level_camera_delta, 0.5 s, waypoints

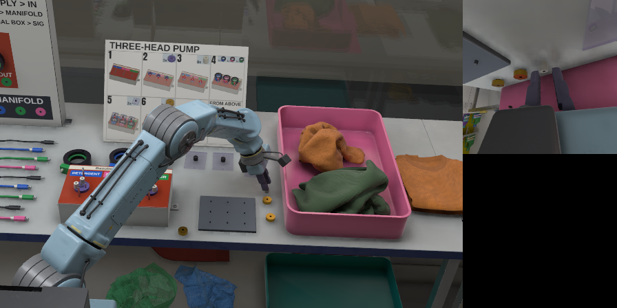R 154 1148 1355, 39 91 -11, 27 0 96, 19. Camera 1177, 3 61 79, 100 -5 0

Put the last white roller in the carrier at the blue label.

R504510499
